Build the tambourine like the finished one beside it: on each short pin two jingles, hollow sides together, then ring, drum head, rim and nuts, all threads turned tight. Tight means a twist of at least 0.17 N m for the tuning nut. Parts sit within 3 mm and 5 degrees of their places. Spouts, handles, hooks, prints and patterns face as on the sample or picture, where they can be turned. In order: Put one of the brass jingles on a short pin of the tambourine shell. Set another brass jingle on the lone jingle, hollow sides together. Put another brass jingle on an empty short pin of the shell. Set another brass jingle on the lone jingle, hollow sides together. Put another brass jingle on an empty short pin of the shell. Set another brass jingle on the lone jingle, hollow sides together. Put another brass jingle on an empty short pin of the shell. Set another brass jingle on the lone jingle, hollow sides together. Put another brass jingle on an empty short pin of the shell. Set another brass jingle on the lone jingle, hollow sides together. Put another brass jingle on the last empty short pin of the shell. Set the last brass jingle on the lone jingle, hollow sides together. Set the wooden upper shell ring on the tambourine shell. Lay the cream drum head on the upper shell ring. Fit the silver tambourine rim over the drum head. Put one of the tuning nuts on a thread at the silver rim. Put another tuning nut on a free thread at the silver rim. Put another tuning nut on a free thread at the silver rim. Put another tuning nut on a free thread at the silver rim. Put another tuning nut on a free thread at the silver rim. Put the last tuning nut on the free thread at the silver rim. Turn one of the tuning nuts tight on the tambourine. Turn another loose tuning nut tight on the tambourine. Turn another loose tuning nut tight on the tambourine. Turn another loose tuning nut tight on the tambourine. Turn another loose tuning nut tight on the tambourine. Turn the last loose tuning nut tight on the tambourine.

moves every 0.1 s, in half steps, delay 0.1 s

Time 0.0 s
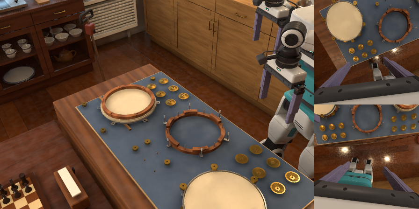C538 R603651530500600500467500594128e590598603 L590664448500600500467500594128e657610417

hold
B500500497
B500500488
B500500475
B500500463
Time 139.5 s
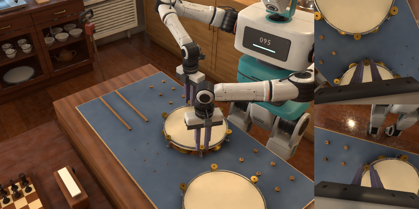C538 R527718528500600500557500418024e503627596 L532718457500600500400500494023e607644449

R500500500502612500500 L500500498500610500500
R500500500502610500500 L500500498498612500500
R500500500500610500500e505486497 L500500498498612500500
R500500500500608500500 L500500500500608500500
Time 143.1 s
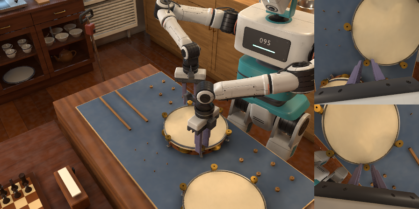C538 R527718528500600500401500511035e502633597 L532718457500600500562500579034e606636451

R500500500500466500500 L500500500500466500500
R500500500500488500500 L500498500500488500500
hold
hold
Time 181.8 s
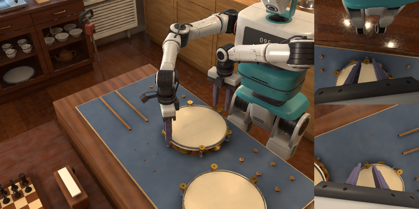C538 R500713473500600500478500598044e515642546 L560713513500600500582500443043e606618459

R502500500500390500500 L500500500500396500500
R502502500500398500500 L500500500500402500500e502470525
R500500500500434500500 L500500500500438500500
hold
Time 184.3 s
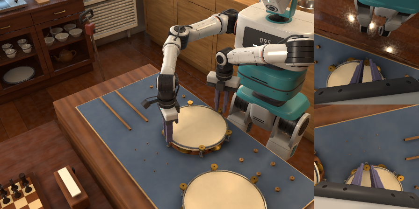C538 R500718473500600500485500599025e515644546 L559717512500600500583500444023e604619461

R498502500500612500500 L502504498500612498500
R498502500500612500500 L502504498500612498500
R498502500500610500500 L502504498500614498500
R500502500500610500500 L502504498500614498500
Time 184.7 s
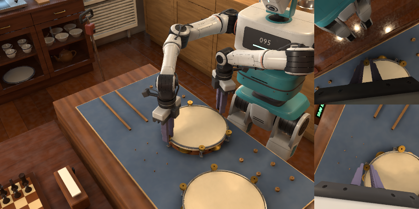C538 R500718473500600500564500577025e516643546 L559717512500600500515500401023e604624458

R500502500500612500500 L502504498500612498500e500518492
R500502500500612500500 L502504498500612500500
R500502500500610500500 L502504498500614500500
R500502500500610500500 L502504498500614498500
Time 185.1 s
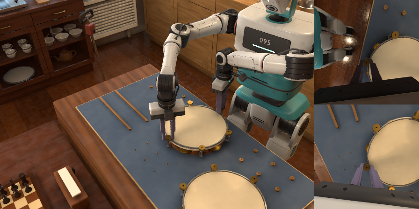C538 R500718473500600500600500505025e516642546 L559717513500600500437500423023e604628456

R500502500500612500500 L502504498500612498500
R500502500500612500500e502490498 L502504498500612498500
R500502500500612500500 L500504498500612500500
R500502500500610500500 L500504498500612500500
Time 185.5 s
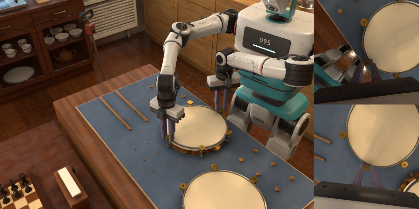C538 R500718473500600500571500429025e516641545 L559717513500600500400500494023e604633454

R500502500500610500500 L500504498500614500500e501510496
R500502500500612500500 L500504498500614500500
R500502500500612500500 L500504498500612500500
R500502500500610500500 L500504498500612500500
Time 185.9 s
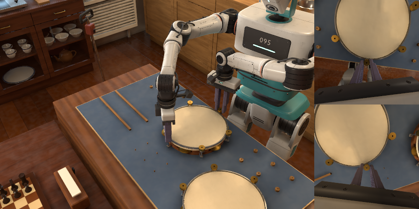C538 R500718473500600500495500400025e516639545 L559717513500600501429500570023e604635453

R500502500500610500500 L500504498498614500500
R500502500500612500500 L500504498498614500500
R500502500500612500500e505488495 L500504498500612500500
R500502500500608500500 L500504498500608500500
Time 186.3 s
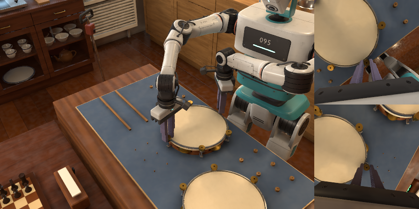C538 R500718473500600500423500436025e517638545 L559717513500600500504500600023e604638453

R500502500500588500500 L500504498500590500500
R500502500500560500510 L500504498500564500511
R500502500500512500500 L500504498500514500500
R500502500500464500500 L500504498500464500500e500492502
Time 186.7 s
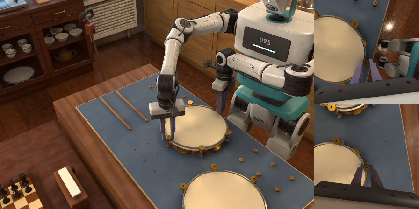C538 R500718473500600500401500486025e518636544 L559717512500600500556500583023e604640452

R500502500500424500500 L500504498500424500500
R498500500500400500500 L500502500500400500500
R498500500500390500500 L500498500500392500500
R498500500500388500500 L500498500500390500500
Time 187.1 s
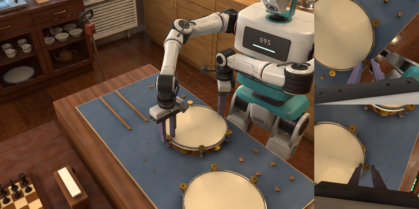C538 R500718473500600500426500433035e517637545 L560718512500600500500500600034e604638453

R500500500500388500500 L500500500500388500500
R500500500500390500500 L500500500500388500500e499484506
R500500500500390500500 L500500500500390500500
R500500500500390500500 L500500500500390498500
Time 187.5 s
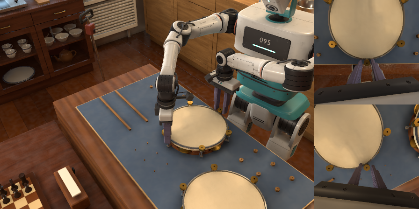C538 R500718473500600500500500400035e517639545 L560718512500600500426500567034e604636453

R500500500500388500500 L500500500500388500500
R500500500500388500500 L500500500500388500500
R500500500500390500500 L500500500500390500500e501482504
R500500500500390500500 L500500500500390500500
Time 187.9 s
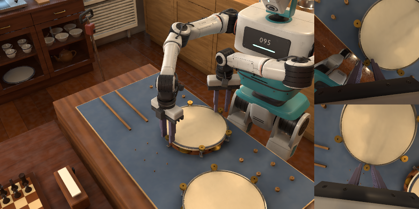C538 R500718473500600500574500433035e516641545 L560718512501600500400501490034e604634454

R500500500500388500500 L500500500500388500500
R500500500500388500500 L500502500500388500500
R500500500500390500500 L500500500500390500500
R500500500500390500500e500498500 L500500500500390500500
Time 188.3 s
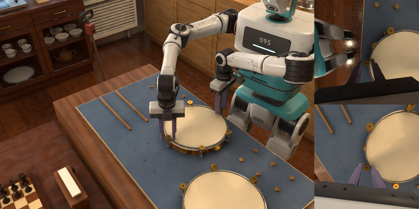C538 R500718473500600500600500510035e516642546 L560718512501600500440500420034e604630455

R500500500500388498500 L500500500500388500500e499476512
R500500498500388500500 L500500500500388500500
R500500500500390500500 L500498500500390500500
R500502500500390500500 L500500500498390500500
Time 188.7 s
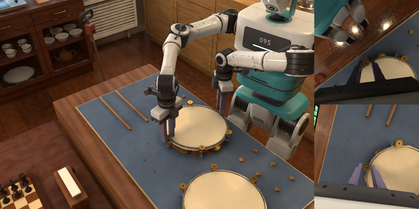C538 R500718473500600500560500580035e516642546 L560718512500600501519500402034e604626457

R500500500500388500500 L500500500498388500500
R500500500500388500500 L500500500500388500500
R500500500500390500500 L500500500500390500500
R500500500502390500500 L500500500500390500500
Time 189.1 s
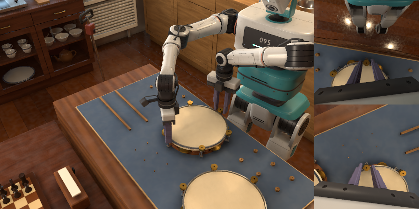C538 R500718473500600500481500598035e515644546 L560718512500600500586500448034e604621459

R500500500502388500500 L500500502500390500500e501468523
R500500500500392500485 L500500500500392500485
R500500500500412500500 L500500500500410500500
R500500500500436500500 L500500500500436500500
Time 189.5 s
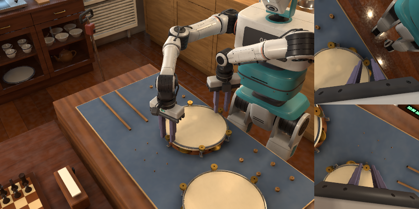C538 R500718473500600500416500555035e515645546 L559718512500600500597500526034e604615463

R500500498500464500500 L502500500500466500500
L500500500500488500500
hold
R500500500500500500495
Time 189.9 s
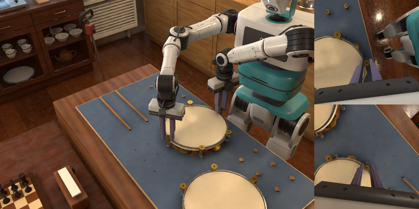C538 R500718473500600500406500535024e515645546 L560718512500600500588500547023e605612465

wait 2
R500500500500524500500 L500500500500524500500
R500500500500552500500 L500500500500552500500
R500500500500580500500 L500500500500580500500
R500500500500600500500 L500500500500600500500
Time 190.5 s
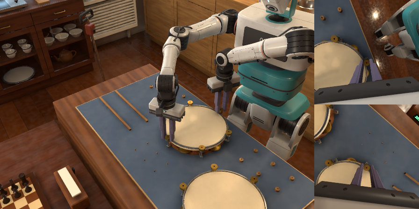C538 R500718473500600500414500551024e515645546 L559718512500600500596500529023e604614464

R500500500500608500500 L502500500500608498500
R500500500500610500500e502488502 L502500500500610498500
R500500500500612500500 L502500500500612500500
R500500500500612502500 L502500500500612500500
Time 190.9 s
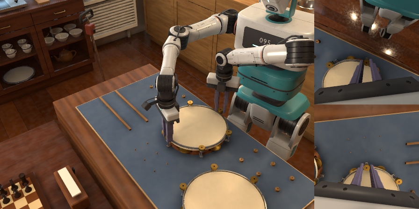C538 R500718473500600500475500597024e515644546 L559718512500600500588500453023e604620460

R500500500500612502500 L502500500500610498500
R500500500500612500500 L502500500500610498500
R500500500500610500500 L502500500500612498500
R500500500500610500500 L502500500500612500500e500516490
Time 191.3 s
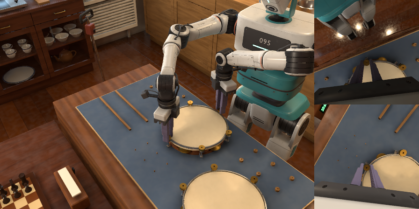C538 R500718473500600500555500583024e516643546 L559718512500600500525500403023e604626457

R500500500500612500500 L502500500502610500500
R500500500500612500500 L502500498500610498500
R500500500500610500500 L502500498500612498500
R500500500500610500500 L502500498500612500500
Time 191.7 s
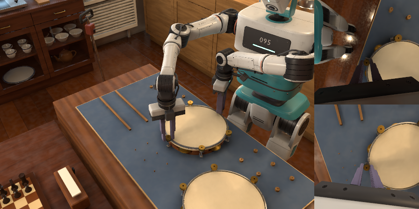C538 R500718473500600500599500515024e516642546 L559718512500600500445500416023e604630455

R500500500500612500500 L500500498500610500500
R500500500500612500500 L500500498500610500500
R500500500500612500500 L500500500500612500500e498508502
R500500500500612500500 L500500500500612500500
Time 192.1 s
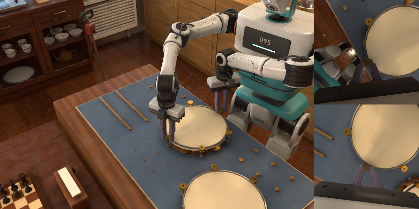C538 R500718473500600500578500437024e516641545 L560718512500600500401500484023e604634454

R500500500500610500500 L500500500500612500500
R500500500500610500500e503488497 L498500500500612500500
R500500500500612500500 L498500500500610500500
R500500500500612500500 L498500500500610500500
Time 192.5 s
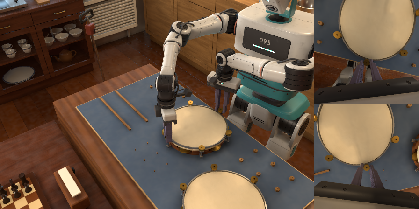C538 R500718473500600500506500400024e516639545 L560718512500600500422500563023e604636453

R500500500500610500500 L498500500500612500500
R500500500500610500500 L498500500500612500500
R500500500500612500500 L498500502500610500500
R500500500500608500500 L498500502502606500500
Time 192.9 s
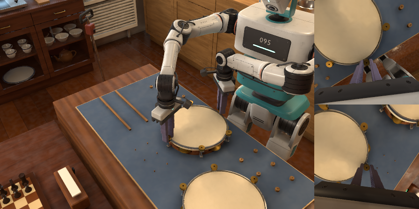C538 R500718473500600500430500428024e517638545 L560718512501600500494500600023e604639453

R500500500500588500500 L498500502502590500500e500502500
R500500500500562500510 L498500502502562502511
R500500500500512500500 L498500502500512502500
R500500500500462500500 L498500502500462500500
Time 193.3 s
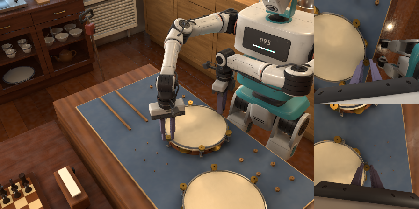C538 R500718473500600500401500485024e517637545 L560718512501600500556500583023e604640452

R500500500500424500500 L498500502500422500500
R498502500502400500500 L498500502500398502500
R498500500500390500500 L500500502500390500500
R500500500500388500500e500500502 L500500500500390500500
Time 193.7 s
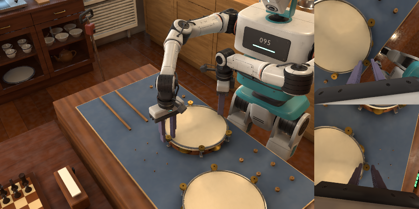C538 R500718473500600500419500441034e517638545 L559718512500600500510500599034e604639453

R500500500500390500500 L500500500500388500500
R500500498500390500500 L500500500500388500500e502482502
R500500500500388500500 L500500500500390500500
R500500502500388500500 L500500500500390500500
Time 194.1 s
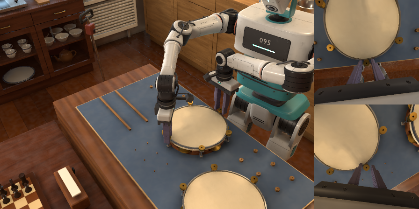C538 R500718473500600500489500401034e517639545 L559718512500600500433500574034e604636453

R500500500500390500500 L500500502500388500500
R500500500500390500500 L502500500500388500500
R500500500500388500500 L502500500500390500500
R500500500500388500500 L500500500500390500500
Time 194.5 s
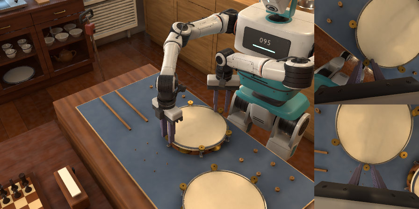C538 R500718473500600500567500425034e516641545 L560718512501600500400501501034e604634454

R500500500500390500500 L498500500500388500500e501480506
R500500500500390500500 L500500500500388500500
R500500500500390500500 L500500500500390500500
R500500500500388500500 L500500500500390500500
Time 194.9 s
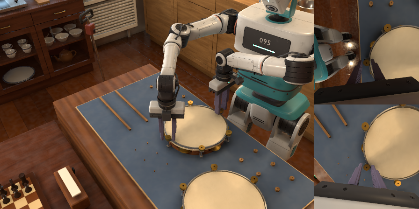C538 R500718473500600500600500499034e516642546 L560718512501600500432501426034e604630455

R500500500500388498500 L500500500500388500500
R500500500500390498500 L500500500498388500500
R500502500500390500500 L500500500498390500500
R500500500500388500500 L500500500500390500500e502474511
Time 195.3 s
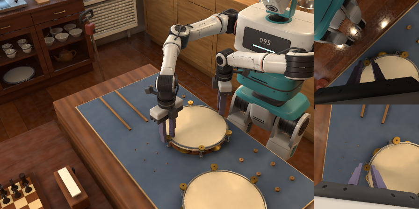C538 R500718473500600500568500573034e516643546 L560718512501600500509500400034e604627456

R500500500500388500500 L500500500500390500500
R500500498500390500500 L500498500500388500500
R500500500500390500500 L500500500500388500500
R500500500500388500500 L500500500500390500500
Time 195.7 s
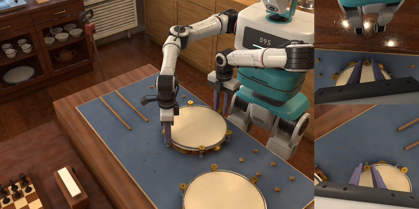C538 R500718473500600500492500600034e515645546 L559718512500600500580500440034e604622459

R500500500500388500500e500498498 L500500500500390500500
R500500500500392500485 L502500500500392500485
R500500500500412500500 L500500500498410500500
R500502500500436500500 L500500500498436500500
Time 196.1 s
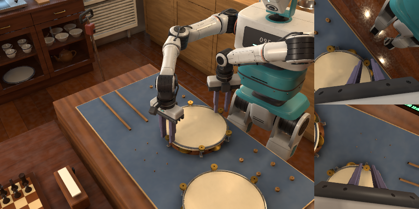C538 R500718473500600500421500561034e515645546 L560718512500600500599500517034e604616462

R500500500500464500500 L500500502500466500500
L500500500
hold
L500500498500500500500
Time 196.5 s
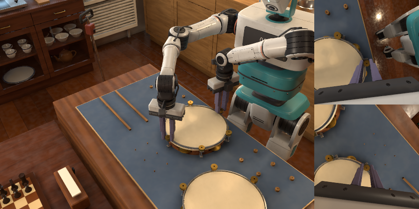C538 R500718473500600500406500534023e515645546 L559718512500600500589500546023e604614464

hold
hold
R500500500500524500500 L500500500500524500500
R500500500500552500500 L500500500500552500500
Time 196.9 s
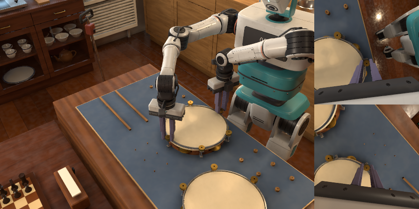C538 R500718473500600500406500535023e515645546 L560718512500600500589500546023e604614464

R500500500500580500500 L500500500500580500500
R500500500500600500500 L500500500500598500500
R500500500500608500500 L500500500500608500500
R500500500500610500500 L500500500500610500500
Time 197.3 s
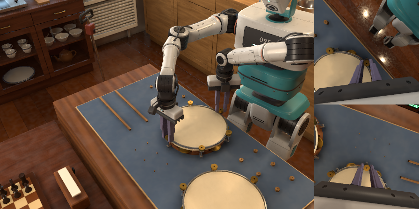C538 R500718473500600500438500579023e515645546 L560718512500600500600500493023e604618461

R500500500500612500500 L498500500500612500500
R500500500500612500500e502488500 L498500500500612500500
R500500500500610500500 L498500500502610500500
R500500498500610500500 L498500500502610500500e500518490
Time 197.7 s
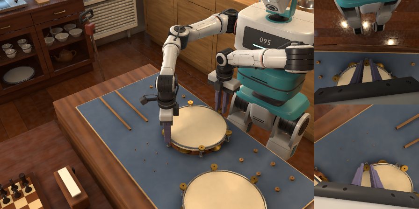C538 R500718473500600500517500599023e515644546 L560718512500600500562500421023e604624458

R500500498500612500500 L498500500500612500500
R500500498500612500500 L498500502500612500500
R500500500500610500500 L498500502502610500500
R500500500500610500500 L498500502502610500500
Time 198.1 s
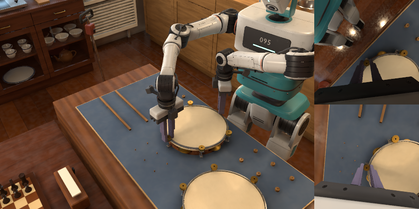C538 R500718473500600500584500554023e516642546 L560718512500600500484500401023e604628456

R500500500500612500500 L500500502502612500500
R500500500500612500500 L500500502502612500500
R500500500500612500500 L500500502502612500500
R500500500500612500500 L500500502500612500500
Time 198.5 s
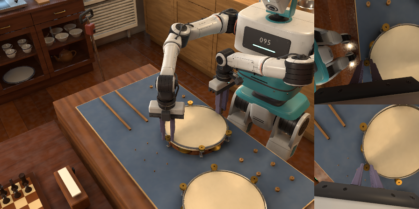C538 R500718473500600500597500474023e516641545 L560718512500600500416500446023e604632454

R500500500500612500500 L500500502500610500500e501510496
R498500500500610500500 L500500502500610500500
R498500500500610500500 L500500502500612500500
R498500500500612502500 L502500502500612498500
